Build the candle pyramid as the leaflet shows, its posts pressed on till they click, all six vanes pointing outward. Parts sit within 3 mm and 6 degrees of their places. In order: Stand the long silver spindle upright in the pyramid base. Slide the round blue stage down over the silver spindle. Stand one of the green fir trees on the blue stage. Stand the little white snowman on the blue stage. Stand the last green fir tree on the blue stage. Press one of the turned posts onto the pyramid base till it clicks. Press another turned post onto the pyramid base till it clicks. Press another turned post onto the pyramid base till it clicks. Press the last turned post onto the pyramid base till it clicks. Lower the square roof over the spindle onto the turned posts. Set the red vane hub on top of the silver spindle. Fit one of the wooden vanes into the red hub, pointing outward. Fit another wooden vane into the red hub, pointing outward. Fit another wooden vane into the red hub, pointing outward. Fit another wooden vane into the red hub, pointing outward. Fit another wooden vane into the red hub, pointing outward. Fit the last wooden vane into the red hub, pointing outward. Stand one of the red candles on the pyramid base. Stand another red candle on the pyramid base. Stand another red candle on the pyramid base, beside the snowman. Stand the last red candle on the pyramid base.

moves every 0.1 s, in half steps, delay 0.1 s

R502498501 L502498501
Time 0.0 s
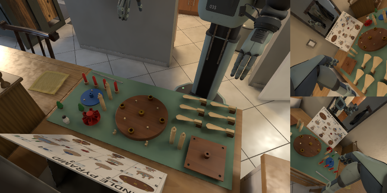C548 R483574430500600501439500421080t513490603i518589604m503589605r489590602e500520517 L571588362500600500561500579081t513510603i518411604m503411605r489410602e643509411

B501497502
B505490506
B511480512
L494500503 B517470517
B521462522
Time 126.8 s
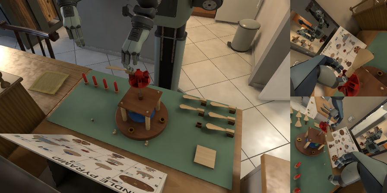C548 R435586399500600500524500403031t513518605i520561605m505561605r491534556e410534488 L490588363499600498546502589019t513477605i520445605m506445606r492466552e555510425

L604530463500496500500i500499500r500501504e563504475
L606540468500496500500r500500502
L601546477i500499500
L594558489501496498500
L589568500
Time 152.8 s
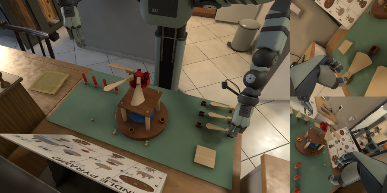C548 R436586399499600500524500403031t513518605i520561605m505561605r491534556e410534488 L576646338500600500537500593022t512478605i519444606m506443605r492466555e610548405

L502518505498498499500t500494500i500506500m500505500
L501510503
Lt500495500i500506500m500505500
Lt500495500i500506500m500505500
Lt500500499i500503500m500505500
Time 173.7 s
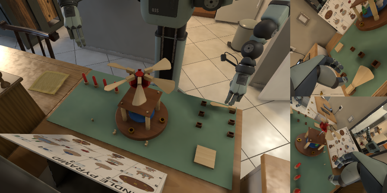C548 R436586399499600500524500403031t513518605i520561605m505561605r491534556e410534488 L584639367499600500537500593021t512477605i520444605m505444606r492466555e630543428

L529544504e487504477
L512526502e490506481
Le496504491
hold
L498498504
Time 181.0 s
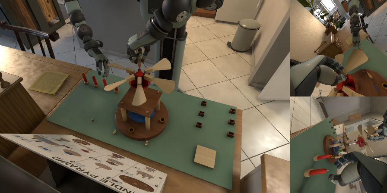C548 R444633406494589455578476442026t513520605i520559605m505559605r491534556e398564497 L491587371498600505600502497008t512470605i520450605m505451605r491464547e549517419

L504510502
L504508502
L504508502
L504508502
L504510502
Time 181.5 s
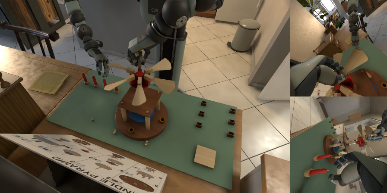C548 R444633406494589455578476442026t513520605i520559605m505559605r491534556e398564497 L491590371498600505600503498008t512470605i520450605m505451605r491464547e548517418

L502510501
L502508501
L504508502
L504508502
L504506502
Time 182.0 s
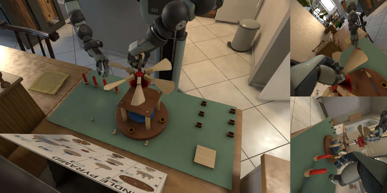C548 R444633406494589455578476442026t513520605i520559605m505559605r491534556e398564497 L491593371498600505600502498008t512470605i520450605m505451605r491464547e548518418

hold
Lt500488496i499506498m500506498
hold
hold
R503516499499498502500 L502500501500494500500t500485495i499507498m500508497
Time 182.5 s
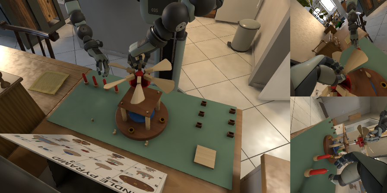C548 R444633406494589455578476442026t513520605i520559605m505559605r491534556e398564497 L491593371498600505600503498008t512470604i520450605m505450606r491464547e547518418

R503534499 L499500502500490500500t500484494i499508497
R504546500 L497500501500486500500
R503546499t499503500i500499500m500498500 L497498501500484500500t501484494
R503540499t499506500i500495500m500495500 L499498502499488502500
R504530500 L499498502499492502500t501488496i499505498m499507497
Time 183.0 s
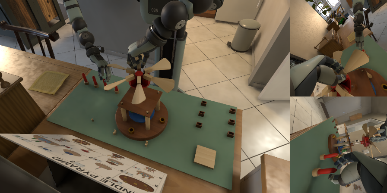C548 R445644405493589455578476443024t513521605i520558605m505558605r491534556e399568492 L490593371497600505600502509007t512470604i520451605m505450606r491464547e546516421

R504516502t500506500i500495500m500495500 L501498503500496500500t500496499i500502500m500502499
Rt500506500i500495500m500495500 Lt500501500i500499500m501500500
Rt500506500i500495500m500495500 Lm500499500
Rt500506500i500495500m500495500 Lt500501500i500499500
Rt500500499i500499500m500495500 Li500499500m500499500
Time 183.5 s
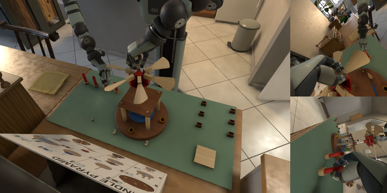C548 R445647405493589455578476443010t512528605i520551606m505550606r491534556e399569491 L490593371497600505599502511011t511472605i520450605m506449606r491464547e546516422

Rt501506498i499498499m500498499 Lt500503500i500497500m500497500
Rt501512496i499495498m500497498r500500498 Lt501505500i500495500m500495500r500501502
Rt502517495i499493498m500496497 Lm500496499r501502505
Rt501513496i499494498m500496498r500500497 Lt501502499i500498500m500498499r501502506
hold
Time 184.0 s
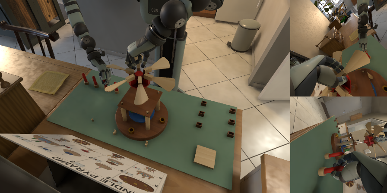C548 R445647405493589455578477443006t512530605i520551606m505548605r491534554e399569491 L490593371497600505599502511020t512477605i520445605m505445606r491466550e546516422

R504498500i498493498r500500498 Lr500500504
Rt502511496r500500498
Rt502512496m500496498r500500498
Rt502514495i499492497m500495497r500500498 Lt500500501
Rt502512496i499493497m500497498r500501498
Rt502513495m500496498r500501498
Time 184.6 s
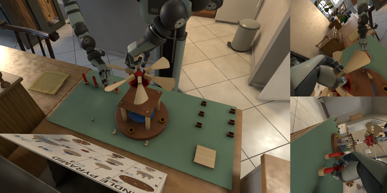C548 R445647405493589455578477443006t512530605i520550605m505548605r491534549e399569491 L490593371497600505599503511020t512477605i520445605m505444605r492466555e546516422

Rt502512496i499494498m500497499r500501498
Rt503513496i499493498r500501498
Rt503515495i498492498m500495498
Rt503516494i498491497r500501499
R504494502 L504496500
R504474500 L504474500
R505450498499498502500m499495497 L509454496500498500500t500501500i499499500m500499500
R514440487501488503500t503513496i498492497m499496498 L530460469500492500500
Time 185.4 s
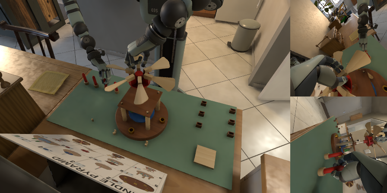C548 R445643405493589454579476443006t512531604i520550606m505548605r491536547e399566493 L490589371497600505599502511020t512477605i520445605m505444605r492466555e547514423

R522446471504474500500t502511497i498493498m500497499 L552478437500486500500t500502500m500499500
R533466452507462499500m500498499 L567496413498482499500t500502500i500498500m500498500
R538486441507454499500i499492497 L571508406498480499500m500499500
R541496440506452501500 L570518408498480499500t500502500i500498500m500498500
R541496440504450500500t502511496i499491497 L570526413498480499500
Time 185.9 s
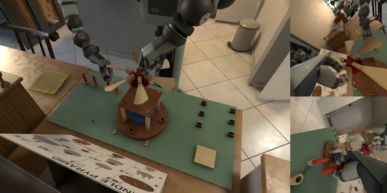C548 R453634394507591459593479469006t512531605i520551606m505548605r491536547e405559474 L505586351497600504597502526024t512479605i520442605m506442605r492466555e557520412

R542496443505452498500t502513495i498491497m500496498 L567540418496480498500t500502500i500498500m500498500
R542496443507452499500t503515495i498490497 L561556424496482498500i500499500
R540496447506456501500t503515494i498490496m500495498 L556570430498484499500i500499500
R536498449504460500500i498489496 L554578434498484499500i500499500m500499500
R529500459504466500500 L553578435496484498500t501501500
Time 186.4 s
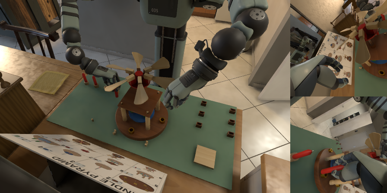C548 R464633378523593471597479511005t512532604i521551606m505547605r491536547e423562448 L521602328498600502591501542028t512481605i520441605m506440605r492466555e565538398

R523504469503474499500 L549576438496484498500
R515512481501482498500 L543570446498486499500
R507518492500490500500 L536562454498488499500
L527544467498490499500
R498502504 L518526483498494499500
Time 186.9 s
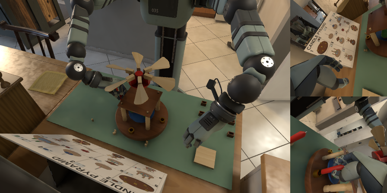C548 R469636371529593478593478529004t512532604i521551606m505547604r491536547e433568439 L533621311499600501584500554029t513482605i520440605m506440605r492466555e570564391

L506508497498496499500
L502500505
R500498504
hold
L499498506
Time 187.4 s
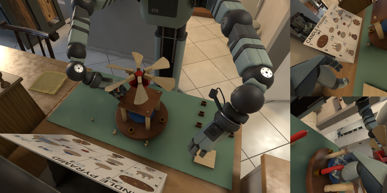C548 R469636371529593478593478529004t512532604i521551606m505547604r491536547e433568439 L535624309499600500583500556029t513482605i520440605m506440605r492466555e571567390

hold
R498498504
R497498505
hold
Rt503514495i497488496m500497499
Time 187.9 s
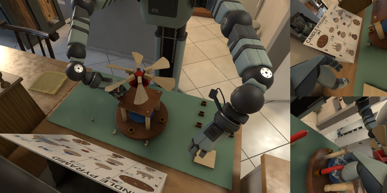C548 R469636371529593478593478529004t512532604i521551606m505547604r491536547e433568439 L535624309499600500583500556029t513482605i520440605m506440605r492466555e571568390

R500498504
hold
R498498504503500499500
R498498504504500497500
R499500502504500497500
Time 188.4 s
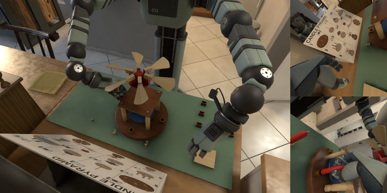C548 R468636371529593479593477529005t512531604i520551606m505547605r491536547e433569439 L535624309499600500583500556029t513482605i520440605m506440605r492466555e571568390

R497498501505500498500
R497500501
R499506502
R500508504501500498500
R500508504
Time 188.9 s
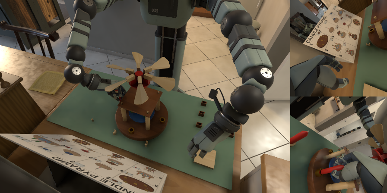C548 R468637371530594482593475528005t512531604i520551606m505547605r491536547e435572438 L535624309499600500583500556029t513482605i520440605m506440605r492466555e571568390

R500510504
R500510504
R500510504
R500508504
R500508504
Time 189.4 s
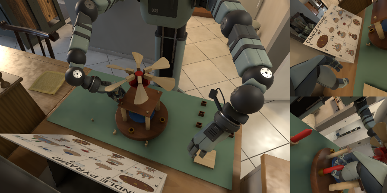C548 R468640371531593482593475528005t512531604i520551606m505547605r491536547e436574438 L535624309499600500583500556029t513482605i520440605m506440605r492466555e571568390

R500508504
R500506504
hold
hold
R500502504t503510497i498490497m500498499 L492498527499500502500
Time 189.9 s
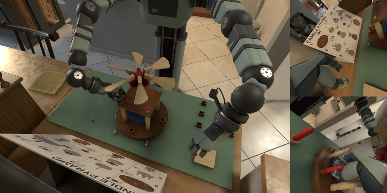C548 R468641371531593482593475528005t512532604i520551606m505547605r491536547e437575437 L535623309499600500583500556029t513482605i520440605m506440605r492466555e571568390

Rt501503499i499497499m500499500 L492498548500498504500e491412509
Rt500499500i500501500m500501500 L494494570502496505500
L490498586503496506500
Rt500499500m500501500 L492498595504494509500
Rt500499500i500501500m500501500 L490500606504494509500
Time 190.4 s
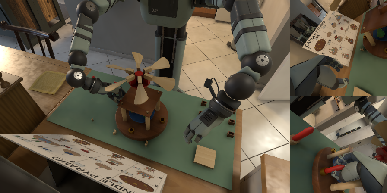C548 R468642371531593482593475528008t512530604i521553606m505548605r491536547e437575437 L533623325494600501581504558029t513482605i520440605m506440605r492466555e565541397

R500498504t500497500i500503500m500503500 L487500616504494509500i500501500
Rt501492500i500506499m500507500r500499502 L487502618504494509500
R500488504i499505499m500508500r500499504 L487502616505494512500t500499500m500501500
R500468504i499502499r500499504 L483500616505494512500
R495448509502508501500t500499500i500498500m500501500r500499505 L478500613504494509500
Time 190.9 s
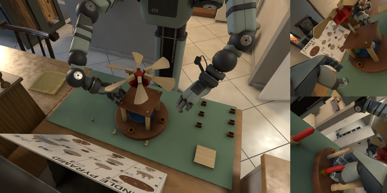C548 R468640371531593482593475528021t512523604i520558605m505555605r491535550e436573438 L529623355484599503576511564028t513481605i520441605m506440605r492466555e561524408

R483436518505528503500t500499500i500499500m500501500r500499504 L472500612504494509500
R472434530510542503500t500499500i500501500m500501500r500499504 L463500612505494512500
R467436537512548504500i500501500e427446568 L449498607505494512500
R465440536512550502500t500498500i500501500m500502500e433460573 L437500596503494511500
R465444536512550502500m500501500e446464571 L423502579503494511500
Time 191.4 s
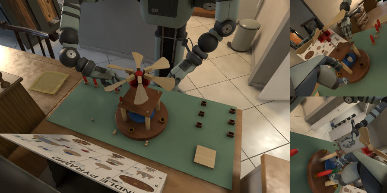C548 R461624377522596481597477494024t512521604i520558605m505557605r491533555e418557454 L518623385474596505571516569028t513481605i520441605m506441605r492466555e555518415

R466446534514550503500i500501500m500501500e456466569 L411502563503494511500i500501500m500501500
R467444532513552505500 L403504550503494511500e419508536
R466444534512552504500t500499500i500501500m500501500 L396508537503494511500e440512527
R469444533512550504500 L393512522503494511500e467518503
R469446533514550503500i500501500m500501500 L393514513503494511500e485530478
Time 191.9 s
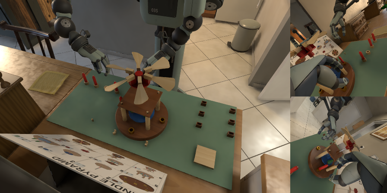C548 R451609386510598484583483446026t512520604i520559605m505559605r491533555e408548473 L492625399464593506565520573027t513481605i520442605m506442605r492466555e538520422

R470446530514550503500 L394514507503494511500e491542461
R470444530513550505500t500499500i500501500m500501500 L396514503503494511500e481552465
R468446530512550504500 L410512503501494510500e477552472
R467448532512548502500 L429512505501494507500e477548479
R473452529512544504500 L460518503500496504500e487544477
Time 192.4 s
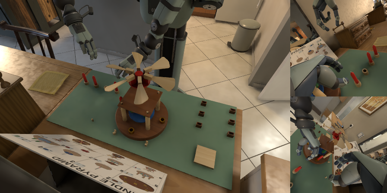C548 R441595395502600493548493413028t512519604i520560605m505560605r491533555e407540486 L463629401455589507559524577027t513481605i520442605m506442605r492466555e534532414

R479460523510536503500 L484518500e497536476
R488472514508526502500 L498510499
R495482509504516502500
R499492506
hold
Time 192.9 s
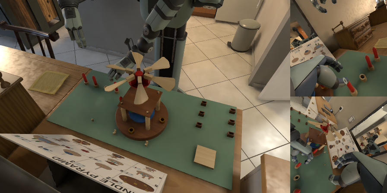C548 R436587399499600499524499403029t512519604i520560605m505560605r491533555e408536488 L459632401454589506558524578027t513481605i520442605m506442605r492466555e533537411

hold
hold
hold
hold
R504498500
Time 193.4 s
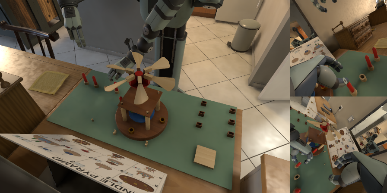C548 R436587399499600499524499403029t512519604i520560605m505560605r491533555e408536488 L459632401454589506558524578027t513481605i520442605m506442605r492466555e533537411

R507498499
hold
R504500500502500501500
hold
hold
